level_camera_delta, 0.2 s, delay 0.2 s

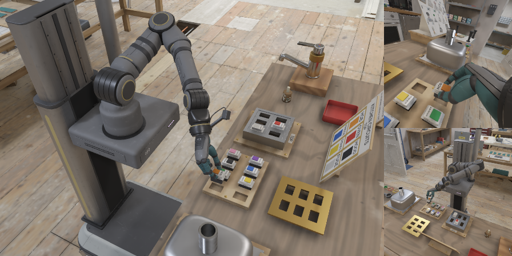R 43 709 611, 48 84 -25, -46 0 -89, 8, tips 13 24 105, 14 53 106, 6 37 57. Base. Camera 787, -3 66 75, 100 4 0

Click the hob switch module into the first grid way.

R557464561500500500492t502516494i502483494m500500496
